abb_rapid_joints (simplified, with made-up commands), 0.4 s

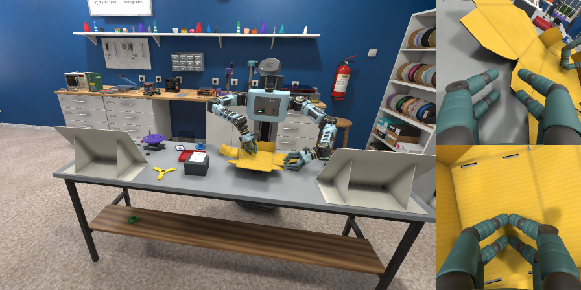R joints 88 35 -96 93 100 -57 63, 514 -29 25, 8 46 -88, 99 -16 1, 0, tips 19 -6 130, 19 7 131, -19 6 129, -19 -7 129. L joints 65 49 -76 64 146 -53 27, 622 189 34, 33 -85 -41, -79 -48 37, 25, tips 19 21 131, 19 -21 131, -19 -20 131, -19 20 131. Torso joints 543. Base. Camera 1760 104 637, -87 -26 -42, -30 96 2
T_ROB_R: MoveAbsJ [87.9,35.2,-96.1,92.8,99.9,-57.3,62.9], v10, fine, tool0;
T_ROB_R: g_MoveTo 0.0;
T_ROB_R: Set_thumb [18.7,-6.0,130.3];
T_ROB_R: Set_index [18.6,7.1,130.6];
T_ROB_R: Set_middle [-18.6,6.4,129.3];
T_ROB_R: Set_ring [-18.6,-6.9,129.1];
T_ROB_L: MoveAbsJ [64.9,48.8,-76.1,64.0,146.2,-53.0,27.1], v10, fine, tool0;
T_ROB_L: g_MoveTo 25.4;
T_ROB_L: Set_thumb [18.6,20.8,131.3];
T_ROB_L: Set_index [18.6,-20.8,130.9];
T_ROB_L: Set_middle [-18.6,-20.4,130.7];
T_ROB_L: Set_ring [-18.6,20.2,131.1];
Set_torso [543.4];
Set_base [0.0,0.0,0.0];

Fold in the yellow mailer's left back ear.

T_ROB_R: MoveAbsJ [87.3,35.0,-96.2,92.4,100.1,-56.9,62.5], v10, fine, tool0;
T_ROB_R: Set_thumb [18.7,-4.6,129.8];
T_ROB_R: Set_index [18.6,3.4,129.3];
T_ROB_R: Set_middle [-18.6,4.0,128.8];
T_ROB_R: Set_ring [-18.6,-4.4,129.0];
T_ROB_L: MoveAbsJ [64.1,47.3,-74.2,67.7,141.8,-49.5,31.9], v80, fine, tool0;
T_ROB_L: g_MoveTo 25.5;
T_ROB_L: Set_thumb [18.5,21.4,131.3];
T_ROB_L: Set_index [18.6,-21.6,131.0];
T_ROB_L: Set_middle [-18.6,-20.5,131.2];
T_ROB_L: Set_ring [-18.6,19.4,131.1];
Set_torso [541.7];
